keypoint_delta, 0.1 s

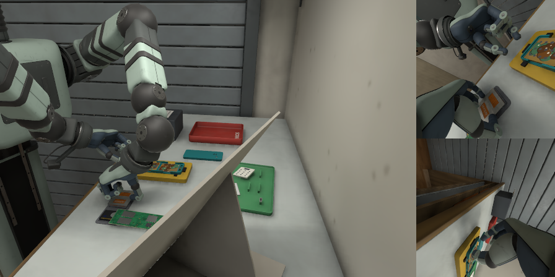R -208 335 613, 76 64 -11, 14 1 99, 13, tips 13 21 104, 13 57 105, 6 37 62, -8 33 55. L -192 373 490, 0 100 2, 99 1 -15, 25, tips 13 -14 91, 13 -65 91, 5 -38 53, -8 -37 47. Base. Camera 376, 0 41 91, 100 -1 0

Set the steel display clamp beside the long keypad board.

R500500500500500495501500504t500500500i500500499m500500500r500500499 L500502500505500500496500501t498502500i499498500m500500500r500501500 B500500500
